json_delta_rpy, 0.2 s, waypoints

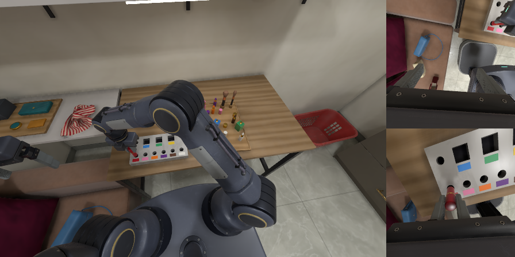R 394 193 102, 0 0 -100, -29 -96 0, 20. L 271 385 322, 0 0 -100, 0 -100 0, 110. Camera 41 -15 704, 55 -14 -83, -24 -97 0

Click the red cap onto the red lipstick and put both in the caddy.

{"right": {"position": {"x": 0.7, "y": -0.1, "z": -9.8}, "grip": 0.00}, "left": {"position": {"x": 0.0, "y": -0.2, "z": 0.0}, "rotation": {"roll": 0.1, "pitch": -0.1, "yaw": 0.0}}}
